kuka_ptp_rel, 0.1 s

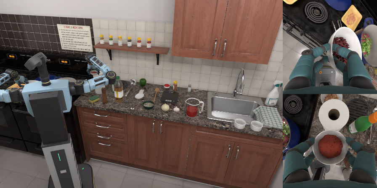R joints 96 79 -70 116 -97 97 -41, 470 -370 279, 41 -11 -91, -25 -97 0, 70, tips 19 -41 131, 19 45 131, -19 44 131, -19 -42 131. L joints 82 78 -74 114 -96 63 -41, 538 290 201, 54 -24 -80, 9 -94 34, 0, tips 18 8 130, 19 -5 129, -19 -8 129, -19 6 130. Torso joints 766. Base. Camera -1511 -342 1161, 83 -22 -51, -25 -97 0

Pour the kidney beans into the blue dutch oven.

R: GRIP(55.0)
